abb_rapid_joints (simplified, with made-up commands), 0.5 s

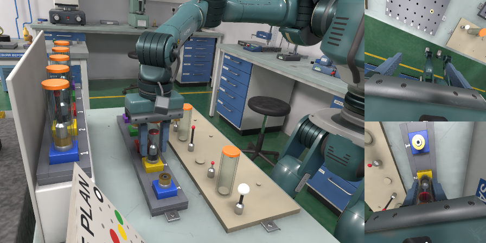R joints 89 18 -106 60 -82 75 135, 583 -130 922, 0 0 -100, 100 -7 0, 34. L joints -25 131 40 116 126 -81 46, 370 251 1159, 0 0 -100, 0 -100 0, 110. Torso joints 439. Base. Camera 794 304 1213, -49 -76 -42, -86 51 8
T_ROB_R: MoveAbsJ [89.2,17.9,-106.5,59.9,-82.0,75.2,135.2], v10, fine, tool0;
T_ROB_R: g_MoveTo 33.8;
T_ROB_L: MoveAbsJ [-24.8,130.7,40.5,116.3,126.4,-81.4,46.4], v10, fine, tool0;
T_ROB_L: g_MoveTo 110.0;
Set_torso [438.7];
Set_base [0.0,0.0,0.0];

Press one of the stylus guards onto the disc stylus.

T_ROB_R: MoveAbsJ [88.0,17.4,-106.7,58.7,-82.3,74.3,134.7], v10, fine, tool0;
T_ROB_R: g_MoveTo 30.3;
T_ROB_L: MoveAbsJ [-25.0,130.9,40.5,116.1,126.4,-81.4,46.3], v10, fine, tool0;
